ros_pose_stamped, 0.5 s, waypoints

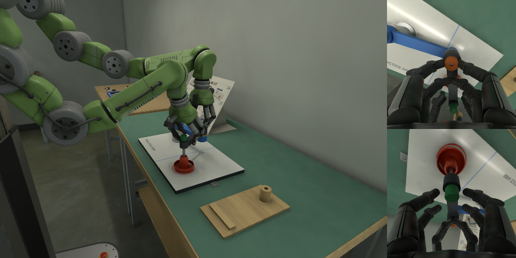R 532 -95 133, 28 25 -92, -65 76 1, 44, tips 19 -30 147, 18 30 146, -18 30 147, -18 -29 146. L 597 -33 144, -1 0 -100, 62 -79 0, 18, tips 18 17 146, 18 -17 146, -18 -5 141, -18 5 141. Base. Camera 311 -795 461, 30 88 -38, 95 -31 2
right_pose: {position: {x: 0.5316, y: -0.0950, z: 0.1329}, orientation: {x: -0.342, y: 0.919, z: 0.070, w: 0.181}}
right_gripper: {position: 0.0436}
right_thumb: {thumb_x: 0.0188, thumb_y: -0.0299, thumb_z: 0.1467}
right_index: {index_x: 0.0184, index_y: 0.0297, index_z: 0.1462}
right_middle: {middle_x: -0.0184, middle_y: 0.0297, middle_z: 0.1465}
right_ring: {ring_x: -0.0184, ring_y: -0.0294, ring_z: 0.1464}
left_pose: {position: {x: 0.5973, y: -0.0329, z: 0.1444}, orientation: {x: -0.945, y: -0.326, z: 0.003, w: 0.001}}
left_gripper: {position: 0.0184}
left_thumb: {thumb_x: 0.0182, thumb_y: 0.0169, thumb_z: 0.1456}
left_index: {index_x: 0.0184, index_y: -0.0175, index_z: 0.1457}
left_middle: {middle_x: -0.0184, middle_y: -0.0055, middle_z: 0.1409}
left_ring: {ring_x: -0.0184, ring_y: 0.0047, ring_z: 0.1410}
base: {forward: 0.0000, left: 0.0000, turn_left: 0.000}

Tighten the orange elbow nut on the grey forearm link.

right_pose: {position: {x: 0.5316, y: -0.0954, z: 0.1329}, orientation: {x: -0.342, y: 0.919, z: 0.070, w: 0.181}}
right_gripper: {position: 0.0441}
right_index: {index_x: 0.0184, index_y: 0.0298, index_z: 0.1462}
right_middle: {middle_x: -0.0184, middle_y: 0.0298, middle_z: 0.1460}
right_ring: {ring_x: -0.0184, ring_y: -0.0297, ring_z: 0.1461}
left_pose: {position: {x: 0.5957, y: -0.0289, z: 0.1464}, orientation: {x: -0.973, y: -0.231, z: 0.000, w: 0.002}}
left_gripper: {position: 0.0039}
left_thumb: {thumb_x: 0.0189, thumb_y: -0.0059, thumb_z: 0.1346}
left_index: {index_x: 0.0164, index_y: 0.0176, index_z: 0.1267}
left_middle: {middle_x: -0.0184, middle_y: 0.0136, middle_z: 0.1297}
left_ring: {ring_x: -0.0184, ring_y: -0.0143, ring_z: 0.1298}
base: {forward: -0.0002, left: -0.0001, turn_left: 0.000}
